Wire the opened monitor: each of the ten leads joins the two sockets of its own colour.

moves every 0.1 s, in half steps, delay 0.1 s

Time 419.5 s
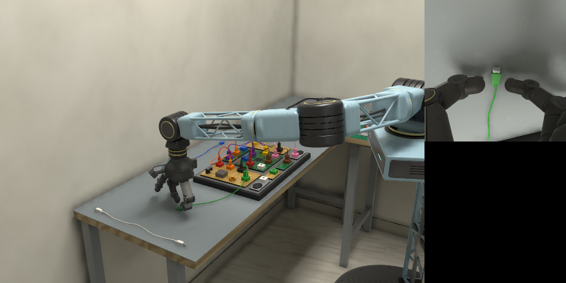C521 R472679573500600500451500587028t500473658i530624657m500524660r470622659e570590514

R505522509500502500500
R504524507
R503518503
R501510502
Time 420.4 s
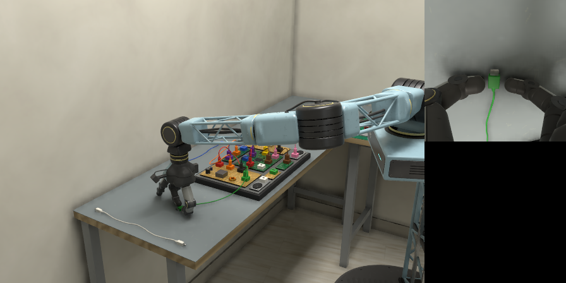C521 R473684574500600500452500588024t500475657i530624657m500522660r470622660e569591514

Rt500504500m500496500r500503497
Rm500496500
Rt500503500m500496500
R501500502t500503500m500496500
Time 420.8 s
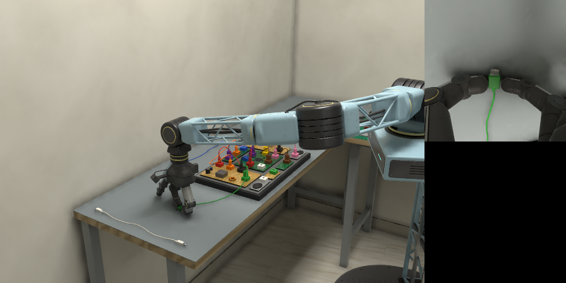C521 R473684574500600500452500588016t500478658i530624657m500518660r470621660e569591514

Rt500504500m500496500
R501502502t500499500m500499500
Rt500501499i500498502m500497498r500502498
Rt500502498i500493506m500495497r500497502
Rr500493505
Rt500504499i500492506m500495498r500491507
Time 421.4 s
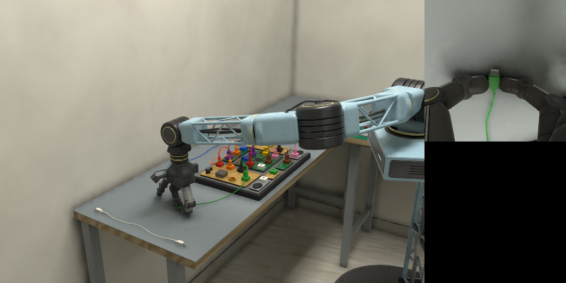C521 R473684574500600500452500588013t500479657i530621660m500515659r470619662e569591514

Ri500492506r500492506
Ri500492506r500492506
Ri500492505
Ri500492505m500495498r500493505
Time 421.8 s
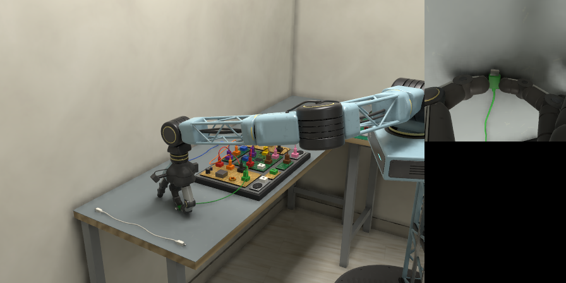C521 R473683575499600502452498588012t500479658i530615665m500515659r470615665e570591514

Ri500504497r500504497
Ri500504497r500504497
Ri500504497
Ri500504497r500504497
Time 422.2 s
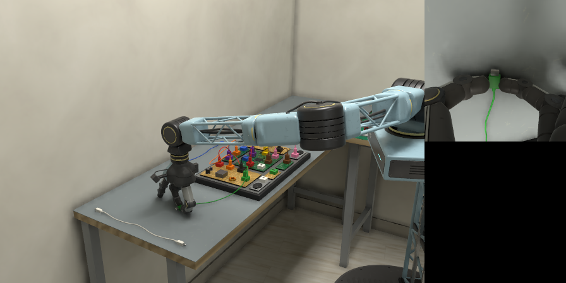C521 R473683574499600502452498588012t500480658i530617663m500515659r470618663e570592513

Ri500504497
Ri500504497r500503497
hold
hold
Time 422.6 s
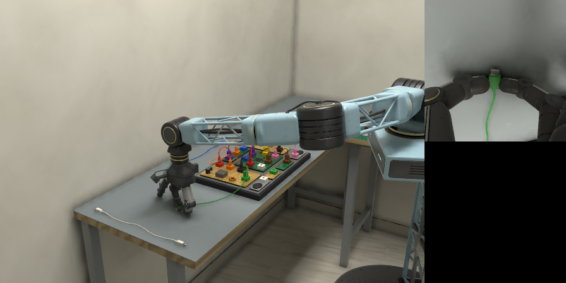C521 R473683574500600501452499588012t500480657i530621660m500515659r470619662e570591514

hold
hold
R500494500i500504497r500504496
R501486504r500506495
R502472518498504501500r500508493
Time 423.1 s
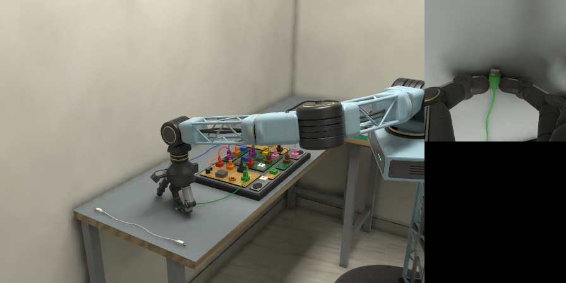C521 R473682574500600501452499588012t500480658i530624657m500515659r470618663e570590514

R502458537498508501500r500505496
R504452566498512501500r500500499e482474527
R507454595499518498500r500498502e472482541
R509464618499522498500e464484555
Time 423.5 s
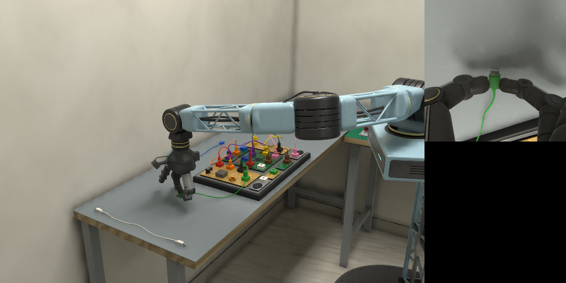C521 R474673587500600500460500592012t500480658i530625657m500515659r470622660e566585519

R511474631499524498500e459488565
R512488633498524501500e456498570
R511498625500522500500e459500571
R511506600500518500500e469504557
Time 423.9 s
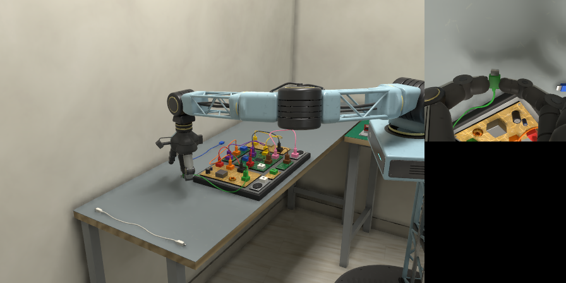C521 R476670614500600499477501597012t500480658i530625657m500515659r470621660e557584534

R510510571500514500500e478508541
R507514540e488512521
R504514518
R502508506
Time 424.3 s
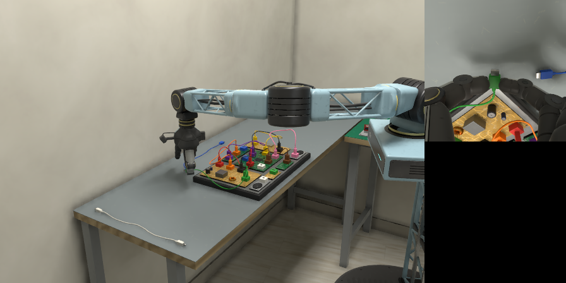C521 R477673625500600499483501598012t500480658i530625657m500515659r470621660e553585540

hold
hold
R501500497500502500500
hold
hold
